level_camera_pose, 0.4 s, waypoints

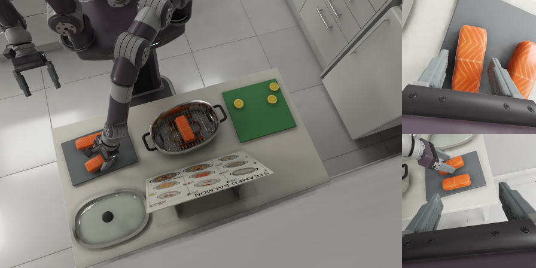R -508 907 460, 27 60 -75, -95 5 -31, 94. L -334 1091 248, -44 85 -30, -56 0 83, 67. Base. Camera 1128, 6 95 32, 100 -6 0
R373727365527560425405505469094 L416773312456585470444500583067 B500500500

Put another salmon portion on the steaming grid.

L416773312456585470443500582042
